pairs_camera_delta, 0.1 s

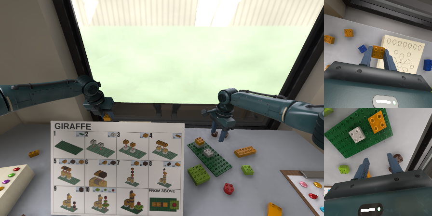R 267 131 636, 1 85 53, -26 -50 82, 52. L -266 39 644, 1 57 82, 100 2 -3, 31. Base. Camera 1254, 0 -86 -52

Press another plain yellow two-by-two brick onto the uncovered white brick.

R: position x=+0 y=+0 z=+0 | L: position x=+62 y=-9 z=-17 rotation rx=+0.0 ry=-4.4 rz=-3.3 grip=-31 | base forward=+0 left=+0 turn_left=+0.0
